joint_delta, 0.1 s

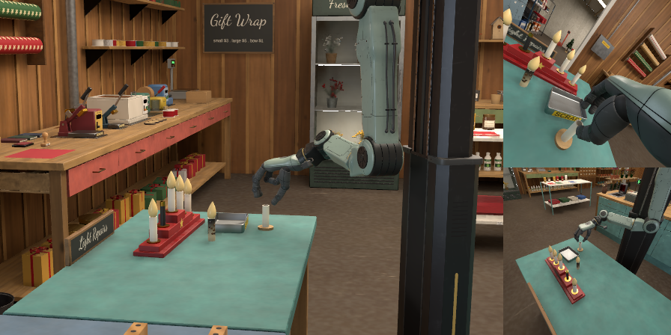R joints 84 -14 109 46 -58 -60, 279 -376 108, 27 -20 -94, 76 -55 34, 38, tips 19 27 149, 31 85 150, 8 85 150, -14 48 79. Torso joints 824. Camera 703 1741 567, -17 -97 -17, -98 17 0

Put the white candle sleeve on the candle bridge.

R501503465516521472493t501507499i499498500m500497499r500500498
